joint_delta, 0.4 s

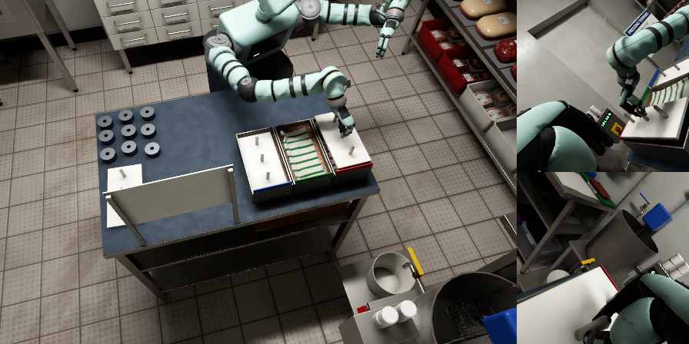R joints 117 37 -61 63 93 -103 85, 727 -59 987, 4 0 -100, 100 -6 4, 1, tips 13 30 104, 13 49 105, 6 38 52. L joints 89 70 -14 96 126 -91 25, 585 195 1117, 27 -34 -90, -55 71 -44, 24, tips 12 -21 105, 18 -57 105, 4 -57 105. Torso joints 94. Base. Camera 1218 -752 2075, -42 28 -87, 55 83 0

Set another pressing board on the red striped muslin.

R494500498505494503511499t501512496i502487495m500500500 L499500500501500500500500t500499500i500500500m500500500 B500500500
